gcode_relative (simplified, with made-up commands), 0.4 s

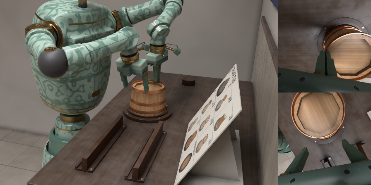R 424 -85 148, 1 31 -95, 100 0 1, 85. L 426 80 134, -2 5 -100, 0 -100 -5, 2. Base. Camera 1056 -1100 586, -48 80 -36, 85 52 2

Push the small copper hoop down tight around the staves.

T2 G91 G1 X0.0 Y0.0 Z0.0 A0.1 B0.0 C0.0 S13.6
